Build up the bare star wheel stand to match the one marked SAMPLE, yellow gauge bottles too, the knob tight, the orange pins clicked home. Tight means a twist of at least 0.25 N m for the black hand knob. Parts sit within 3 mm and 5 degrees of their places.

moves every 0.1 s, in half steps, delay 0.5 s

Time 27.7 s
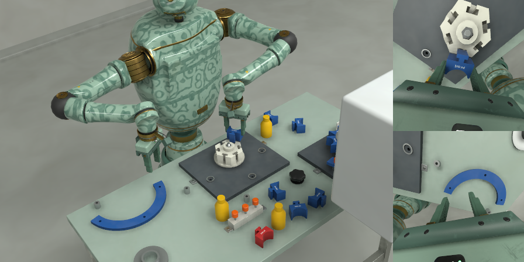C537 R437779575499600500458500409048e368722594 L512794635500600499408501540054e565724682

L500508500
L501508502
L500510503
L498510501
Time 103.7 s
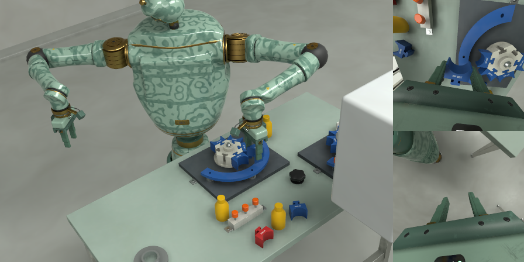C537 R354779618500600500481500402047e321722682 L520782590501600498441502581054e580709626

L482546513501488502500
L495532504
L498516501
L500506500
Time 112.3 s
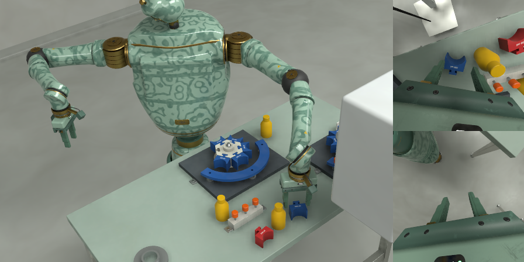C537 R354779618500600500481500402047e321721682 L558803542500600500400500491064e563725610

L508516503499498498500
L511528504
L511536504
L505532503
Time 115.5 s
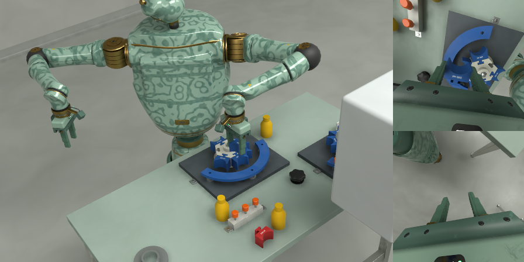C537 R354779618500600500481500402047e321722682 L507780596501600498449502586054e572706619

L474556528501516502500
L490546513
L497528505
L498512501
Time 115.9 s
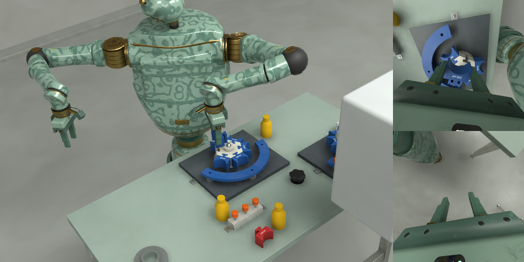C537 R354779618500600500481500402047e321722682 L490783613501600499482501598054e558705609

L500506500
hold
hold
hold
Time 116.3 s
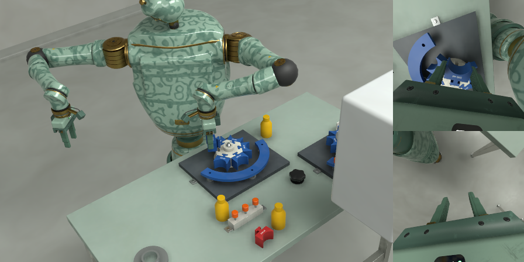C537 R354779618500600500481500402047e321722682 L486792616500600499489501599054e553712605

hold
hold
hold
L498500501498500501500
hold
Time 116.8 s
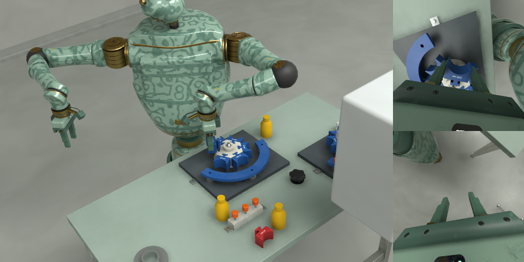C537 R354779618500600500481500402047e321722682 L486793616500600499489501599054e553713605

L497502500
L497504500
L498506501
L501508502
L501510502
L500510500
L500510500
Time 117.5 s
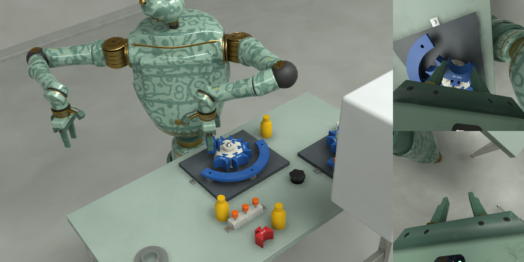C537 R354779618500600500481500402047e321722682 L486793616499600499489501599054e553713605

L500508500
L501508502
L501510502
L498510501
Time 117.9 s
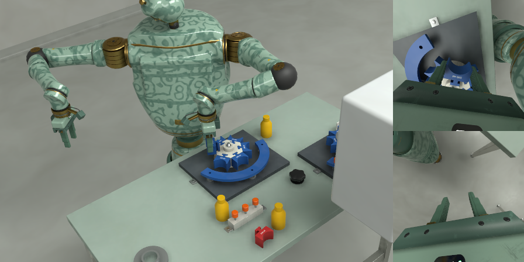C537 R354779618500600500481500402047e321722682 L486795616499600499489501599054e552715604

L498510501
L500508500
L501508502
L501510502
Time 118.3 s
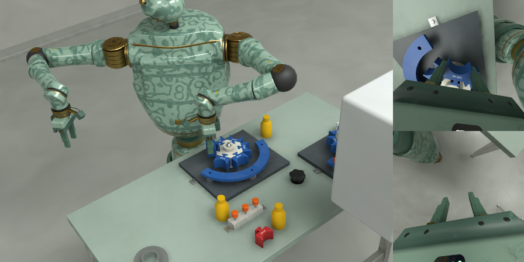C537 R354779618500600500481500402047e321722682 L486797616499600499489501599054e552717604

L500510500
L500510500
L500508500
L500508500
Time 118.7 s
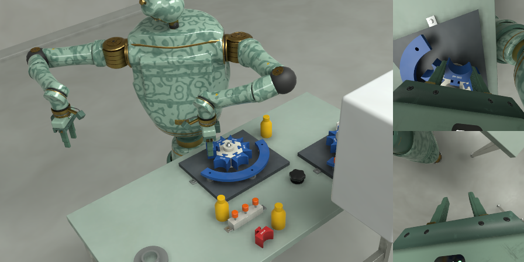C537 R354779618500600500481500402047e321722682 L486799616499600499489501599054e552718604

L501510502
L501510502
L500510500
L498508501
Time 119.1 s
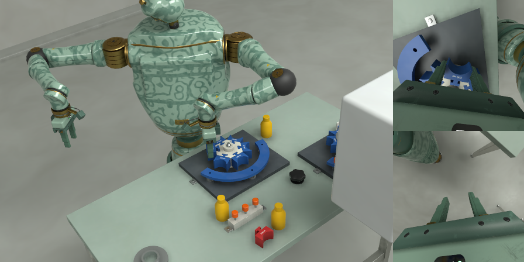C537 R354779618500600500481500402047e321722682 L486802616499600499489501599054e552720604

L498506501
hold
L500498500
hold
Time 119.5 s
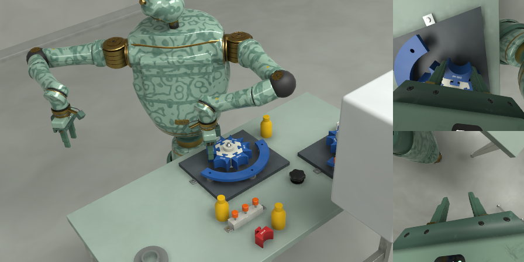C537 R354779618500600500481500402047e321722682 L486804616499600499489501599054e551722604

hold
L501500502
hold
hold
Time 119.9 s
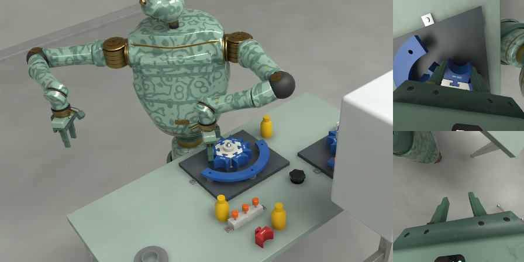C537 R354779618500600500481500402047e321722682 L486805616500600499489501599054e551722604

L500500500500500500510
hold
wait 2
L501494502
L501488502
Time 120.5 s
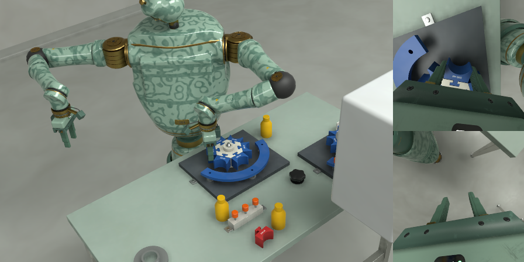C537 R354779618500600500481500402047e321722682 L486805616499600499489501599057e551722604

L500472500
L502450499
L508442488500500500478
L518450469
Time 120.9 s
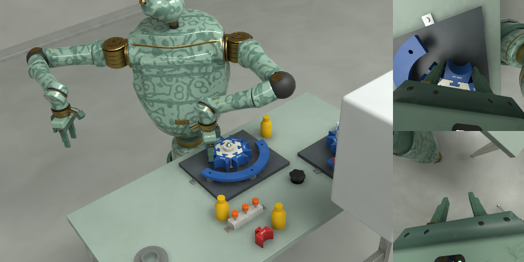C537 R354779618500600500481500402047e321722682 L486805616500600499489501599064e551722604

L531468441500498500500
L546484415500496500500
L554496401
L556500394500498500500
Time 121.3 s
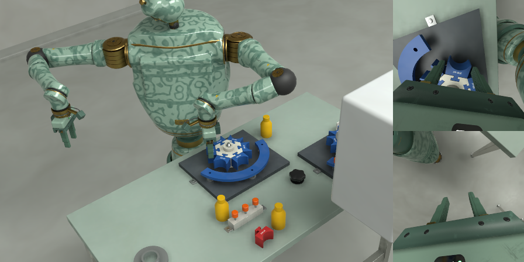C537 R354779618500600500481500402047e321722682 L486797616499600498489501599058e553715605

L558500392500496500500
L559500391
L559498391499496498500
L559498391
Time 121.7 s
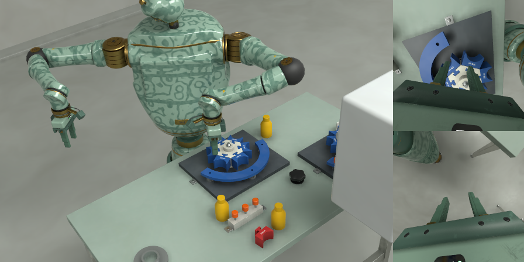C537 R354779618500600500481500402047e321722682 L492791605499600499488501599042e561712609

L556500394499496498500
L555500395
L548508409497498500500
L536520432497498500500
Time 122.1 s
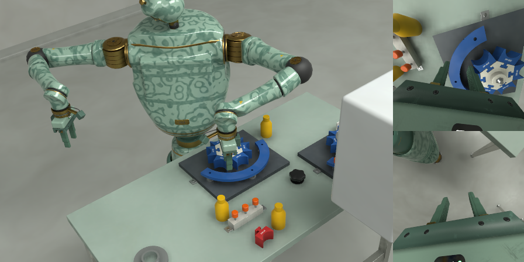C537 R354779618500600500481500402047e321722682 L506791579499600500485500599042e567715613

L523526459
L509526479
L502518493
L500510500
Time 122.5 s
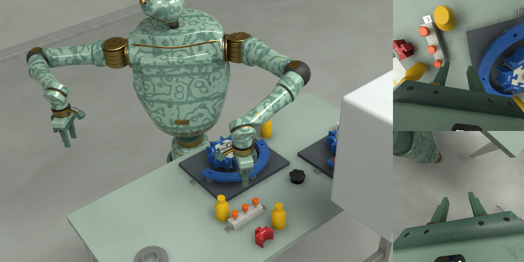C537 R354779618500600500481500402047e321722682 L518791557500600501483499599042e563719610

L498504501
hold
hold
hold
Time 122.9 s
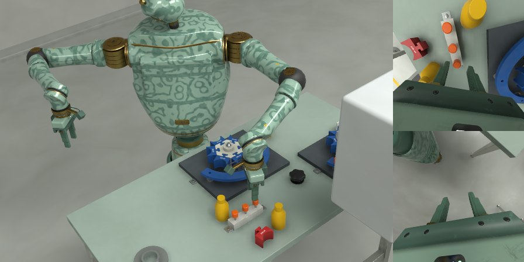C537 R354779618500600500481500402047e321722682 L523796549500600500482499598042e560722608

L504504502
L507512502
L510526502
L510534502499500498500
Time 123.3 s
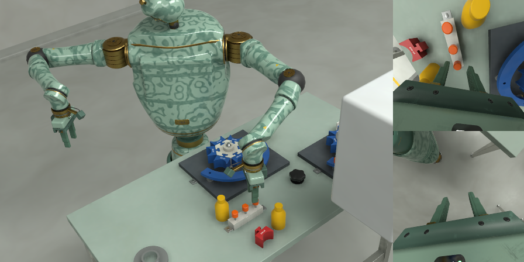C537 R354779618500600500481500402047e321722682 L523798549500600500482500598042e560723608

L506528500
L503518500
L500510500
L498504501500500500460
L498500501500500500460
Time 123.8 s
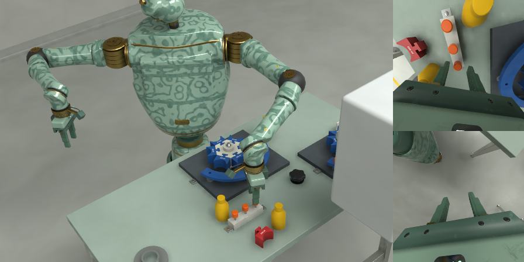C537 R354779618500600500481500402047e321722682 L524802550500600500482500598042e560726608

L501500502500500500464
hold
L500498500
L500492500
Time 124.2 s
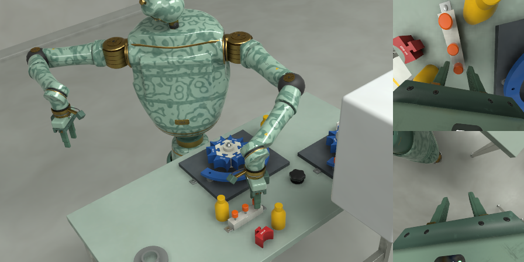C537 R354779618500600500481500402047e321722682 L525805550501600499482501598042e560727608

L500478500e502484499
L500452503e507468502
L501428507
L501422526
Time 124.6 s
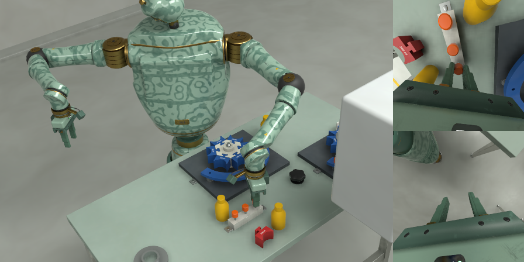C537 R354779618500600500481500402047e321722682 L525805550501600499482501598020e560727608

L501430550
L501456587
L501480615
L500494629
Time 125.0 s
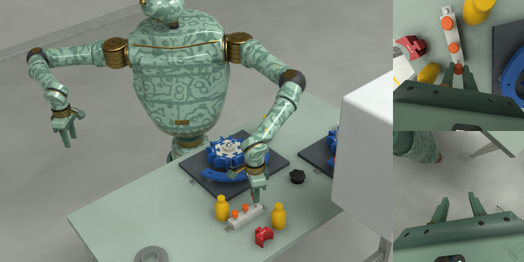C537 R354779618500600500481500402047e321722682 L524796550501600499482501598020e562722609

L499500630
L497506610
L498512581e530500535
L499520545e516502518
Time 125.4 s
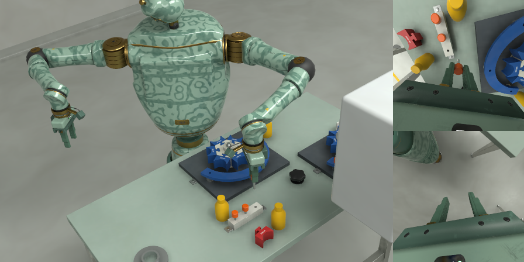C537 R354779618500600500481500402047e321722682 L524786563501600498482502598020e569716615

L500522518501500502500
L500516506501500502500
L501508502
hold
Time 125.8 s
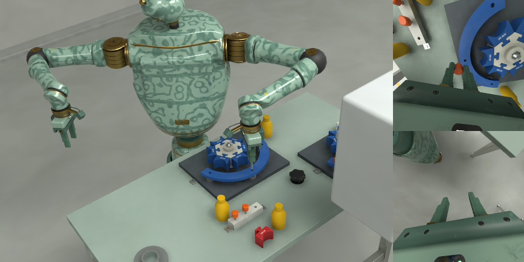C537 R354779618500600500481500402047e321722682 L524787588500600498482502598020e582715628

hold
hold
hold
hold
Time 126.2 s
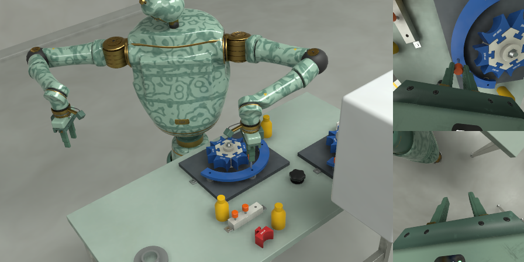C537 R354779618500600500481500402047e321721682 L524790591500600499482501598020e583716629

hold
L503500503
L503502503500500497500
L503502503
L501502502
L501506502
L501510502
L500510500
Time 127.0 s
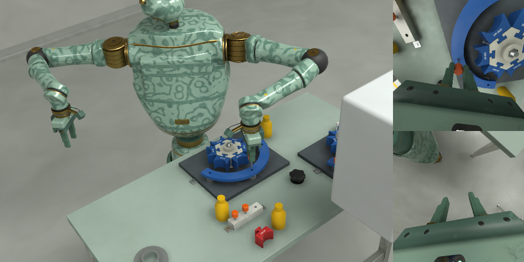C537 R354779618500600500481500402047e321721682 L524791591500600499482501598020e583716629

L500510500
L500510500
L500510500
L498510501
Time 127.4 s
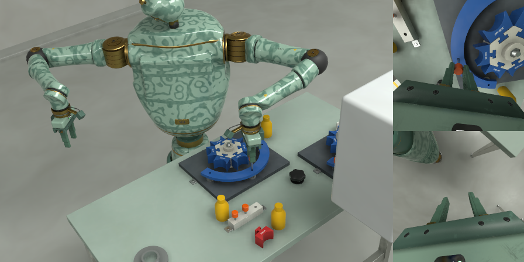C537 R354779618500600500481500402047e321721682 L525792591501600499482501598020e583717629

L498510501
L500510500
L500510500
L500510500
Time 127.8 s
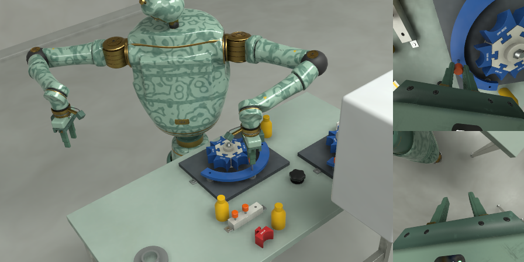C537 R354779618500600500481500402047e321721682 L525795591501600499482501598020e582718628

L500510500
L500512500
L500514500
L500512500
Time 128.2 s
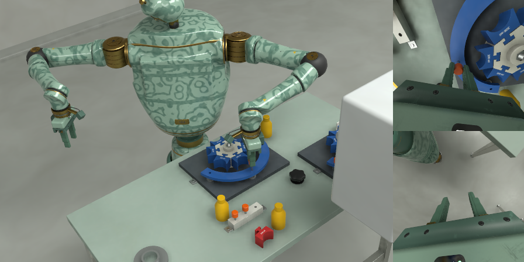C537 R354779618500600500481500402047e321721682 L525797591501600499482501598020e582719628

L500512500
L500514500
L500518500
L500522500
